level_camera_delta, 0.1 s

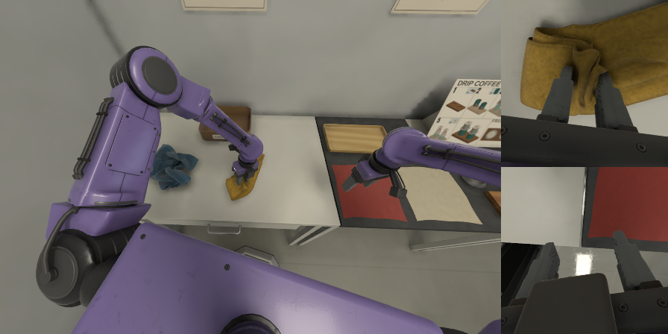R 360 514 250, 0 100 0, 97 0 23, 64. L -36 650 338, -17 98 -11, 84 20 50, 28. Base. Head 17 58. Camera 1473, 0 85 53, 100 0 0

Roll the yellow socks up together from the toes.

R500500500 L499500499495500510495 E499500
